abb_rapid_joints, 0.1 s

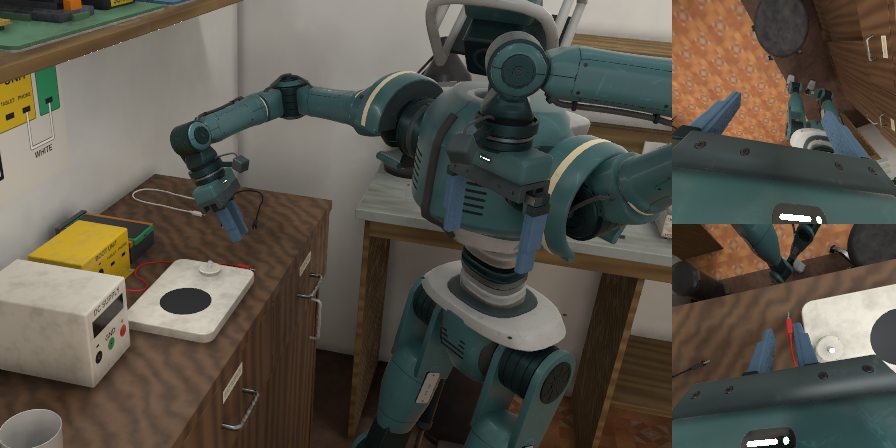R joints 53 81 -59 106 108 -95 -111, 323 -362 84, -32 32 -89, 71 71 0, 26. L joints -4 128 34 117 -44 93 -138, 312 276 350, 0 0 -100, 0 -100 0, 110. Torso joints 478. Base. Camera 887 787 713, -52 -74 -43, -83 55 6
T_ROB_R: MoveAbsJ [52.5,80.8,-59.3,106.0,108.1,-95.5,-110.7], vmax, fine, tool0;
T_ROB_R: g_MoveTo 25.7;
T_ROB_L: MoveAbsJ [-4.1,128.0,34.4,117.2,-43.7,93.5,-137.9], vmax, fine, tool0;
T_ROB_L: g_MoveTo 110.0;
Set_torso [477.6];
Set_base [0.0,0.0,0.0];

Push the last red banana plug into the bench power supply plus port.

T_ROB_R: MoveAbsJ [51.0,81.4,-60.1,107.4,106.6,-95.1,-115.3], vmax, fine, tool0;
